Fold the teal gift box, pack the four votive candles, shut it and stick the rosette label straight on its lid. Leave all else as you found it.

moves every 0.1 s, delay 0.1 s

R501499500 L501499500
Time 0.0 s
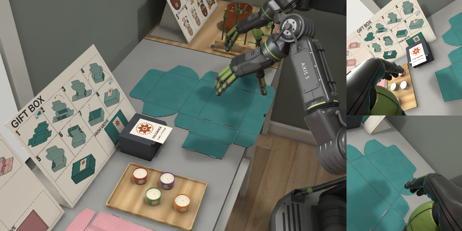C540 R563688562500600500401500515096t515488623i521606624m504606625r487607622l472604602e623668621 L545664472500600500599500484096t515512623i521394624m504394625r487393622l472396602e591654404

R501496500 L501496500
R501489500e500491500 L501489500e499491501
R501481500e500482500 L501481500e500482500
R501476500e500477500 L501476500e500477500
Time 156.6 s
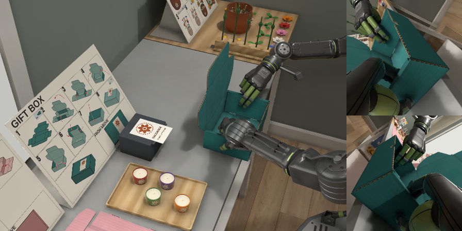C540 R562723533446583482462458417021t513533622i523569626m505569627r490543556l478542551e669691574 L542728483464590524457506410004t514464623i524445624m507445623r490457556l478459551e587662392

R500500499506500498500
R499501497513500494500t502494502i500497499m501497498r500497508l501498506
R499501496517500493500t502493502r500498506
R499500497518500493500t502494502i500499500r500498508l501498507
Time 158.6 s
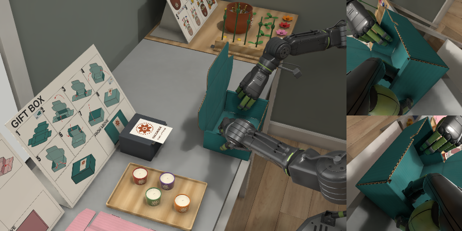C540 R561724532463591519458502409015t515534623i524565625m506563625r490542556l478542551e655680574 L542728483464590524457506410004t515464623i524445624m507445624r490457556l478459551e587662392

R503502502484500507500
R503502501484499507500t504520492
R503502500484499507500
R502502499484500507500t505517493m500488494
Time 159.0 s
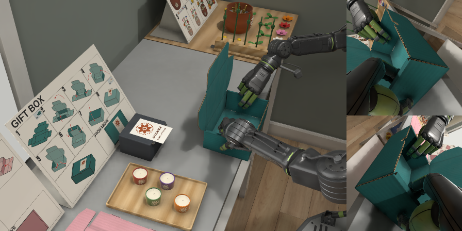C540 R562724533453588499460478411008t513538621i523562624m506562625r490543556l478542551e663685576 L542728483464590524457506410004t515464623i524445624m507445623r490457556l478459551e587662392

R502502499483500507500
R502502499484500507500
R501501498489500505500t506516495i499492498m499487494
Lt503476490
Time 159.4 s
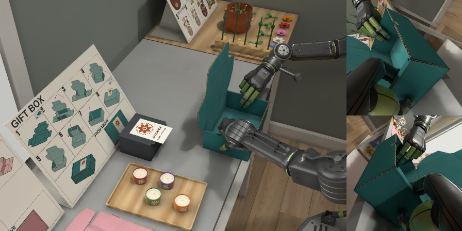C540 R562725534445581481462456419004t513541620i523559623m507561624r490543556l478542551e669692573 L541728483463590524457506410004t514464624i524446624m507445623r490457556l478459551e587662392

hold
hold
R499501496505500498500t507516494i498491497m499485493
R499501495512500495500
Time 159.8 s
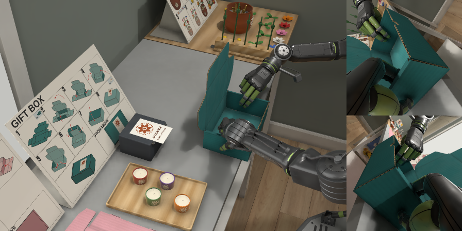C540 R562724534445581480462455419004t513541621i523558624m506561625r490543556l478542551e670693573 L541728483463590524457506410004t515464624i524446624m507445623r490457556l478459551e587662392

R499501496514500494500e486482509
R498502496515500493500
R498503496515500493500t508517493i499492496m499487493
R499505497515500493500
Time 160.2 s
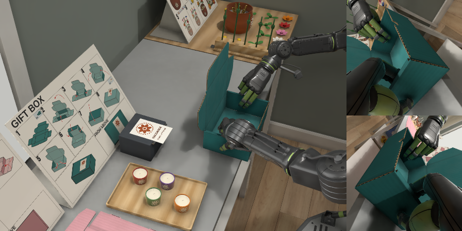C540 R562724533454589499460478411004t514540621i523558624m506559624r490543556l478542551e665685576 L541728483463590524457506410004t515464624i524446624m507445623r490457556l478459551e587662392

R499508497515500493500
R499511498514500494500t505513495i499494498m499491496
R501512501508500496500t501505499i500498500m500498500
R502513502502500498500t499501500i500500501m500501501
